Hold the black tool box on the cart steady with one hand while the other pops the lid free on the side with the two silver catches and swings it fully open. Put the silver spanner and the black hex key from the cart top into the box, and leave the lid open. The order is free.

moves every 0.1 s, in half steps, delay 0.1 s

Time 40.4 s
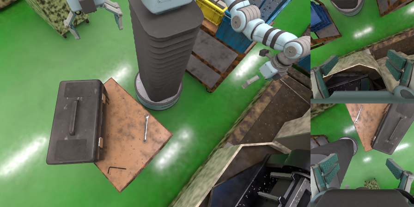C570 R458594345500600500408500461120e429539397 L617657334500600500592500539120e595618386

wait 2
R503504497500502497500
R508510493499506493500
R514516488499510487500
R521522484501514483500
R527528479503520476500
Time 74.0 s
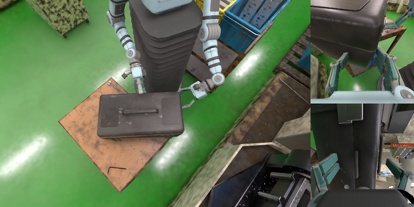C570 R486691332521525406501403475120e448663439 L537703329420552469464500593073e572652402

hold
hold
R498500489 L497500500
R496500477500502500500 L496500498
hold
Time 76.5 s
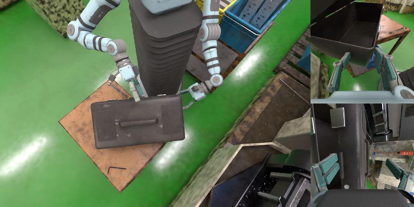C570 R485659314538554425504418443120e414643392 L536703326421552466461500592064e571651400

R500476466532498504500 L500498500
R500476463534500502500
R501478462534500502500 L499500498
R504480459534500502500
R504480459534500502500
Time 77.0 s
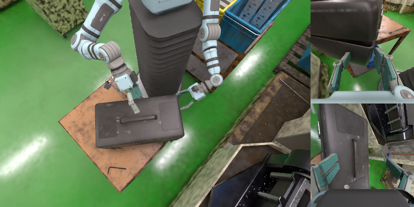C570 R485654305538575446506439421120e423641373 L535703326421552466461500592064e571651400

R506478455534500502500 L500498500
R505478445524500503500
R505478435515502503500 L498500501
R504482444507502502500 L498500501
R503488458
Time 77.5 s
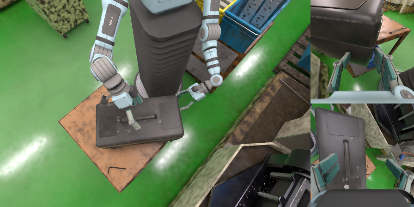C570 R486648291538586465508460409120e445639354 L535703326421551466461500592064e571651400

hold
R498500491
hold
hold
R499510517496502501500 L500500500
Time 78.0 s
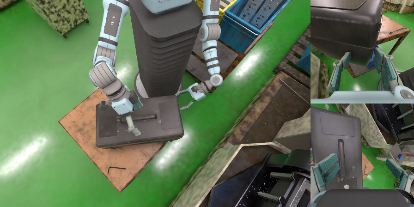C570 R486647287537586465508459409120e450637351 L535703326421551466461500592064e571651400

R499520538490504501500
R496536562483508499500
R492544576480508499500
R487550583477508498500
R484552583477508498500
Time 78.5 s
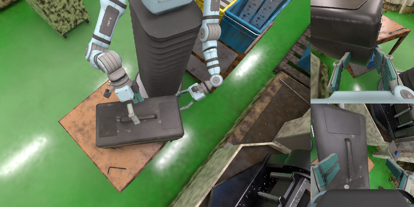C570 R485655300534580451502447415120e437644362 L535703326421551467461500592064e571650400

R485552577476506497500 L499500498500498500500
R485552568475506498500 L496500498500496500500
R486548557476506497500 L495500497
R486550551475508498500 L495500497500496500500
R487550540475510498500 L495500497
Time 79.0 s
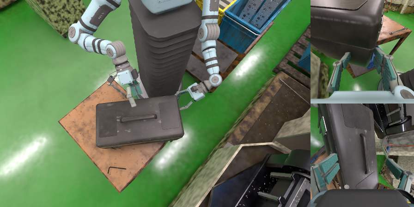C570 R481668317531566431495429430120e416643387 L534703325422551465460500591064e570651400

R486552530473510499500 L494500500500496500500
R486556523469512498500
R486558515467514499500 L497500500
R488558505467514499500
R493554498472512501500
